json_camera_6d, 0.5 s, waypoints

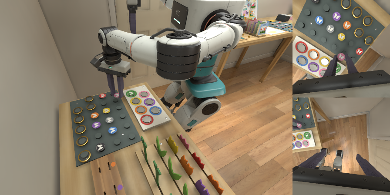R -76 -367 793, -2 75 66, -14 -66 74, 128. L -136 -19 664, -3 75 66, -93 -27 26, 32. Base. Camera 1285, 2 -75 -67
{"right": {"position": [-0.076, -0.367, 0.793], "rotation": [-0.989, 0.079, -0.121, -0.143, -0.659, 0.739], "gripper": 0.128}, "left": {"position": [-0.136, -0.019, 0.664], "rotation": [-0.369, 0.607, -0.704, -0.929, -0.268, 0.256], "gripper": 0.032}, "base": [0.000, 0.000, 0.000]}

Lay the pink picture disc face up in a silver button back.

{"right": {"position": [-0.076, -0.367, 0.792], "rotation": [-0.990, 0.079, -0.121, -0.143, -0.659, 0.738], "gripper": 0.128}, "left": {"position": [-0.031, -0.041, 0.692], "rotation": [-0.385, 0.608, -0.694, -0.923, -0.269, 0.276], "gripper": 0.028}, "base": [0.000, 0.000, 0.000]}
